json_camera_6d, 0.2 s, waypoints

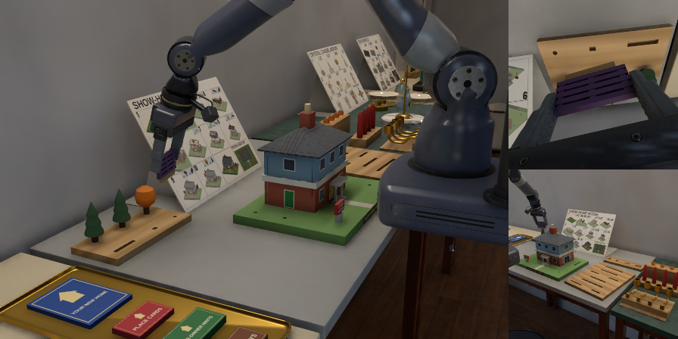R -186 -20 1170, -25 89 38, -29 31 -91, 80. Base. Camera 509, -1 -95 -30
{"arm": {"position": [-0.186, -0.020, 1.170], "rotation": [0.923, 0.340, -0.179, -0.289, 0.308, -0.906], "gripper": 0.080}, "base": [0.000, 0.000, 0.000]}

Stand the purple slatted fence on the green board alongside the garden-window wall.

{"arm": {"position": [-0.116, -0.071, 1.228], "rotation": [0.972, 0.231, 0.046, -0.031, 0.322, -0.946], "gripper": 0.070}, "base": [0.000, 0.001, 0.000]}
